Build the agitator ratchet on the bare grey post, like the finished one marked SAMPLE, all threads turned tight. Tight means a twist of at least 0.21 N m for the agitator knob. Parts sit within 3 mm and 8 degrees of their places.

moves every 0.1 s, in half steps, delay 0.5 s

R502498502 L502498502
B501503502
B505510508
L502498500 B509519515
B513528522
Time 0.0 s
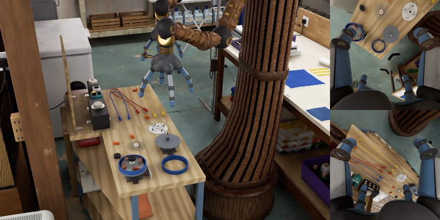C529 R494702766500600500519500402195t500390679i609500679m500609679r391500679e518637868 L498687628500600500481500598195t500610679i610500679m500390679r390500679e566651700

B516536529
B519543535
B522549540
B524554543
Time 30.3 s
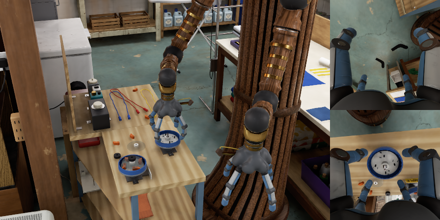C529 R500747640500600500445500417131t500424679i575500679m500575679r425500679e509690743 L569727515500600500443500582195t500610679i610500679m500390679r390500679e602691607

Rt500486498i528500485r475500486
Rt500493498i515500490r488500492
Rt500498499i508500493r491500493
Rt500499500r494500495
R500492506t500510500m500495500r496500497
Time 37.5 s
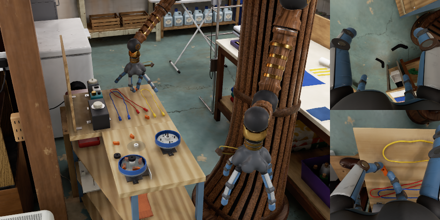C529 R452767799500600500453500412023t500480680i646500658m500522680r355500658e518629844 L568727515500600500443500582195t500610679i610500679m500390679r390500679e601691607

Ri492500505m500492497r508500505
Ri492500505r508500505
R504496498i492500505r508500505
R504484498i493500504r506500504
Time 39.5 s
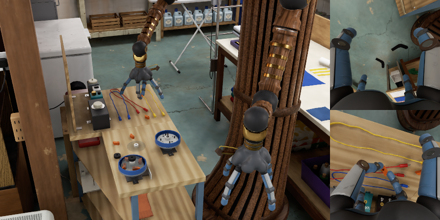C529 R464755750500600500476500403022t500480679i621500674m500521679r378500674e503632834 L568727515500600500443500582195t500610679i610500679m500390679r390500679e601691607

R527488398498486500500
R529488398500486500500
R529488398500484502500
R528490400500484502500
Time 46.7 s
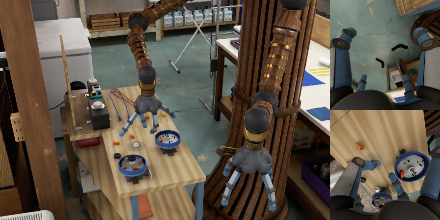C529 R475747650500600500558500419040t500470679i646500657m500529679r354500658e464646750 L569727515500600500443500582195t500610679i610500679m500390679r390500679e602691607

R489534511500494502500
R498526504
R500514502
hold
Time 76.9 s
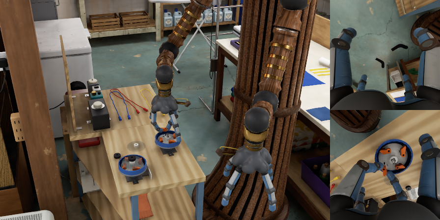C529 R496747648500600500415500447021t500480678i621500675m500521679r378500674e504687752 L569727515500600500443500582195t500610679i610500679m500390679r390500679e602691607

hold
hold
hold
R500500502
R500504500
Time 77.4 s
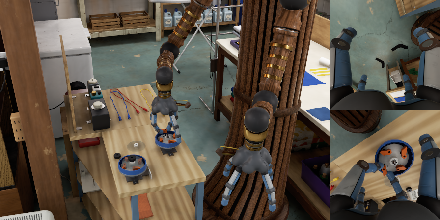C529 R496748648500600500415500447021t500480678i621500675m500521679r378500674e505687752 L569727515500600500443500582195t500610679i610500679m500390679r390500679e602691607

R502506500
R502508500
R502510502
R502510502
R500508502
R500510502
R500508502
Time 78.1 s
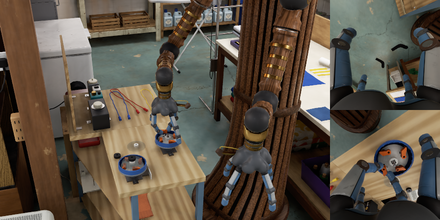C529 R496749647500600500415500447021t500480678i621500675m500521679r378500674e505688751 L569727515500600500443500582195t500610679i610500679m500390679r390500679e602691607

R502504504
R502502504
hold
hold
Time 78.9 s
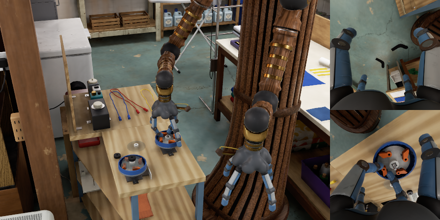C529 R496753647500600500415500447021t500480678i621500675m500521679r378500674e506688751 L569727515500600500443500582195t500610679i610500679m500390679r390500679e602691607

Rt500498500m500502500
Rt500498500m500502500
Rt500498500
Rt500498500i511500493r489500494
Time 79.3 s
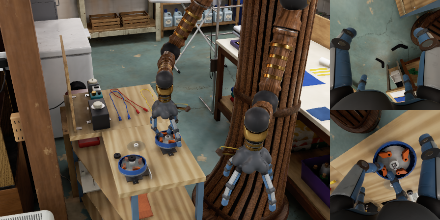C529 R496753647500600500415500447021t500480678i621500675m500521679r379500674e506688751 L569727515500600500443500582195t500610679i610500679m500390679r390500679e602691607

Ri516500490m500501500r484500490
R500494502t500499500i516500489r486500490
R500488502t500499500i514500490
R502480502i510500492r494500495
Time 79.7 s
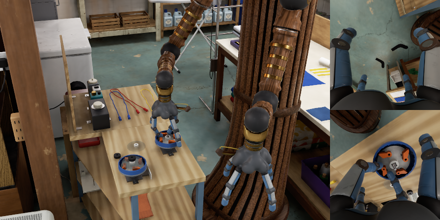C529 R496753647500600500415500447025t500478679i621500675m500523679r378500674e506688751 L569727515500600500443500582195t500610679i610500679m500390679r390500679e602691607

R502472502i507500494
R502474502i504500497
R502484504r495500496
R500492502r495500496
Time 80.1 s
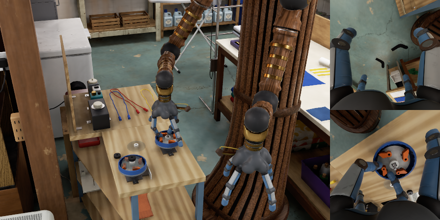C529 R496752647500600500415500447029t500476679i635500666m500524679r365500667e506688751 L569727515500600500443500582195t500610679i610500679m500390679r390500679e602691607

R500496502r495500496
Rr495500496
Rr495500496
Rr495500496
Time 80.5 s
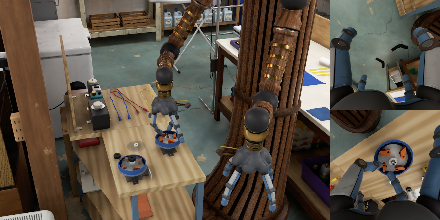C529 R496747647500600500415500447029t500475679i645500658m500524679r363500666e505688751 L569727515500600500443500582195t500610679i610500679m500390679r390500679e602691607

Rt500493503m500507503
Rt500469508m500531507
Rt500444507m500561506
Rt500433500m500569500r499500499
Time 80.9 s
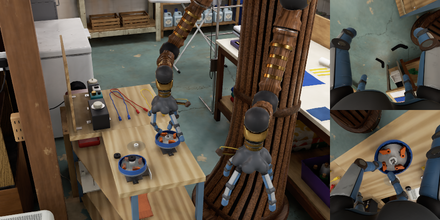C529 R496746647500600500415500447029t500475679i646500658m500524679r359500662e505688751 L569727515500600500443500582195t500610679i610500679m500390679r390500679e602691607

Rt500448494m500558493
Rt500469492
Rt500486495m500514495
hold
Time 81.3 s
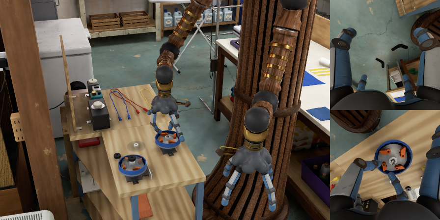C529 R496746647500600500415500447048t500465683i646500658m500533682r355500658e505688751 L569727515500600500443500582195t500610679i610500679m500390679r390500679e602691607

hold
hold
R502486502t500501500
R502472502t500501500e486492495
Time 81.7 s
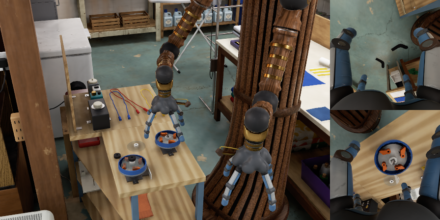C529 R496746647500600500415500447190t500395681i646500658m500605681r354500658e505688751 L569727515500600500443500582195t500610679i610500679m500390679r390500679e602691607

R500456504e481488492
R496448504t500503500m500498500e481488490
R490456501t500508500m500492500
R482474501t500512500m500489500
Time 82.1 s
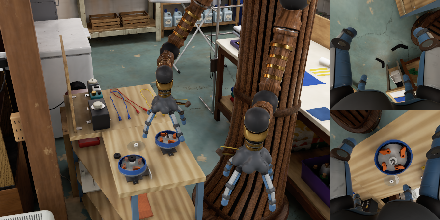C529 R496746647500600500415500447195t500389679i646500658m500609679r354500658e505688751 L569727515500600500443500582195t500610679i610500679m500390679r390500679e602691607

R480492502t500510500m500490500
R478506502t500508499m500490499
R480512502t500505500m500490500
R480512502t500505500m500490500
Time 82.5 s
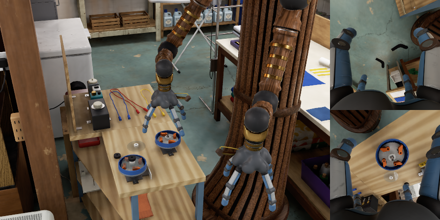C529 R496738647500600500415500447195t500391679i646500658m500609679r354500658e502686750 L569727515500600500443500582195t500610679i610500679m500390679r390500679e602691607

R480512502t500506500m500489500
R480512502t500507500m500489500
R480514502t500508500m500489500
R482514502t500508500m500489500
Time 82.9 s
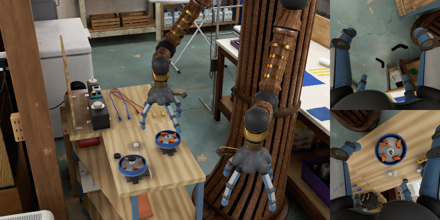C529 R492735647500600500416500446172t500404679i646500658m500596679r354500658e499684749 L569727515500600500443500582195t500610679i610500679m500390679r390500679e602691607

R482514501t500508500m500489500
R482512501t500508500m500489500
R482512502t500508500m500488500
R482512502t500508500m500488500
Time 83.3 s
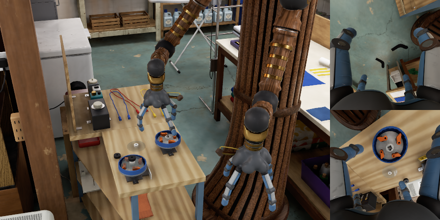C529 R487738647500600500415500447151t500412679i646500658m500582679r354500658e498684750 L569727515500600500443500582195t500610679i610500679m500390679r390500679e602691607

R482514501t500508500m500488500e488492497
R480514500t500511500m500487500
R480512502t500512500m500487500
R482512502t500512500m500487495
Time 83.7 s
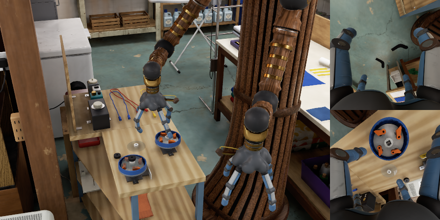C529 R482742647500600500415500447128t500422679i646500658m500569679r354500658e498683749 L569727515500600500443500582195t500610679i610500679m500390679r390500679e602691607

R482512502t500512500m500487489
R480514502t500512500m500489488
R480514500t500512497m500488489
R482512501t500512491m500489493
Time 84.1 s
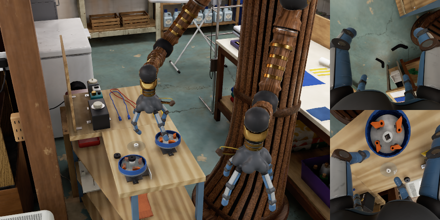C529 R478745646500600500415500447103t500433679i646500658m500555679r354500658e496682749 L569727515500600500443500582195t500610679i610500679m500390679r390500679e602691607

R482512502t500511489
R482514502t500512487m500498498
R482514501t500512492m500498500
R482512501
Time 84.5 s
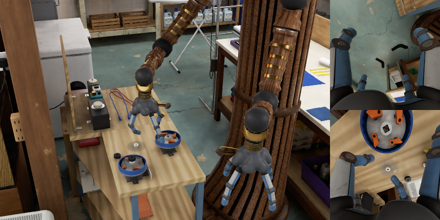C529 R473748646500600500415500447070t500448679i646500658m500538670r354500658e495681749 L569727515500600500443500582195t500610679i610500679m500390679r390500679e602691607

R482512501t500503501m500498499
R482516502t500498501i498500502m500491495r504500503
R486518503t500497500i500500499m500499500r500500499
R488520503t500500498m500501501r499500499e493492493
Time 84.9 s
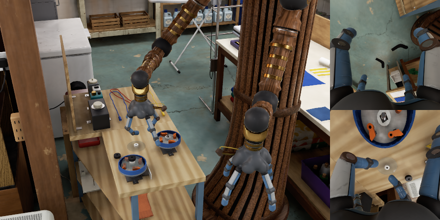C529 R469752646500600500415500447045t500464667i646500658m500528663r354500658e494681748 L569727515500600500443500582195t500610679i610500679m500390679r390500679e602691607

R488526501t500504499i502500498
R488534503i503500497
R496530502i503500497
R500520502i505500496
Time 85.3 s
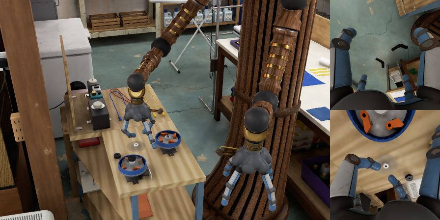C529 R465755646500600500415500447035t500471664i646500658m500526662r355500658e493680746 L569727515500600500443500582195t500610679i610500679m500390679r390500679e602691607

R500510504i503500497
hold
R502498502i505500496
Ri505500496
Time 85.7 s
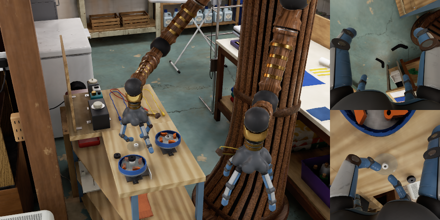C529 R462762646500600500415500447034t500473663i642500661m500526662r354500657e493679745 L569727515500600500443500582195t500610679i610500679m500390679r390500679e602691608

hold
R500504502
R500512500
R500520500
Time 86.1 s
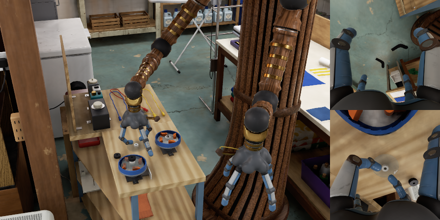C529 R461765646500600500415500447033t500474663i641500662m500526662r354500657e493680745 L569727515500600500443500582195t500610679i610500679m500390679r390500679e602691608

R502524502
R502518502
R502510502
R502504502
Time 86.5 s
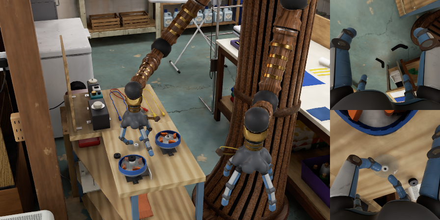C529 R461765646500600500415500447033t500474663i646500658m500526662r354500657e494680744 L569727515500600500443500582195t500610679i610500679m500390679r390500679e602691608

hold
hold
Rt500505500m500496500
hold
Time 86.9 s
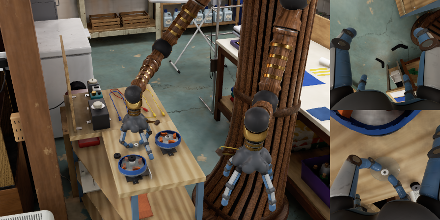C529 R461770645500600500415500447033t500474663i646500657m500526662r354500657e495681743 L569727515500600500443500582195t500610679i610500679m500390679r390500679e602691608

Rt500505500m500495500
Rt500505500m500495500
Rt500505500m500495500
Rt500505500m500495500
Rt500501499m500499499
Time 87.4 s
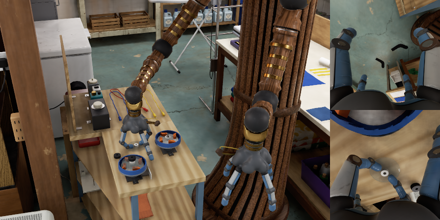C529 R461770645500600500415500447033t500474663i646500657m500526662r354500657e495681743 L569727515500600500443500582195t500610679i610500679m500390679r390500679e602691608

Rt500502498i497500502m500496497r504500503
Rt500503497i493500506m500495496r507500506
Ri492500506r508500506
Ri492500506m500495497r508500506
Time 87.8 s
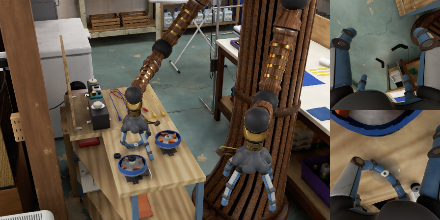C529 R461770645500600500415500447019t500481663i646500657m500520663r354500657e495681743 L569727515500600500443500582195t500610679i610500679m500390679r390500679e602691608

Ri492500506r508500506
Ri492500505r508500505
Ri492500505r508500505
Ri492500505r508500505
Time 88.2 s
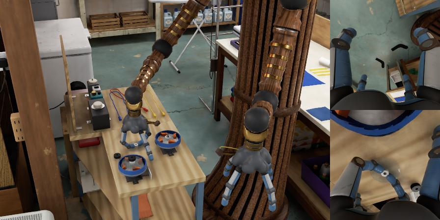C529 R461771645500600500415500447018t500482663i642500661m500519663r358500661e495681743 L569727515500600500443500582195t500610679i610500679m500390679r390500679e602691608

R500494502i492500505
R500484504
R502464502i492500504r507500504e486490503
R504442502i495500503r506500504e481488506
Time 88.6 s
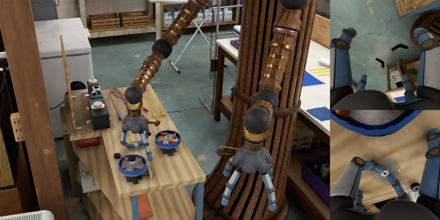C529 R461770645500600500415500447017t500482663i633500667m500519662r367500667e495681743 L569727515500600500443500582195t500610679i610500679m500390679r390500679e602691608

R518432501e487492507
R540432497e496498504
R563440493e506504499
R581452491e515510493
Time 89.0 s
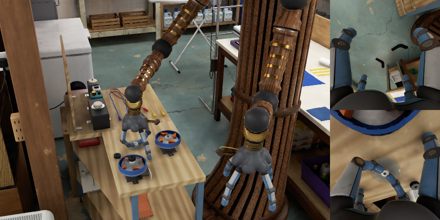C529 R461768646500600500415500447017t500482663i625500672m500519662r373500671e495681743 L569727515500600500443500582195t500610679i610500679m500390679r390500679e602691608

R591460488e517512489
R593462488
R587464489
R581468491
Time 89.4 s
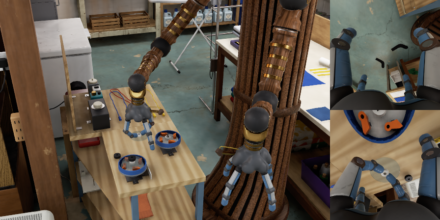C529 R465755645500600499415499447017t500482663i621500674m500519662r378500675e493680747 L569727515500600500443500582195t500610679i610500679m500390679r390500679e602691607

R565484493
R547510496
R528524498
R510522503e502502498
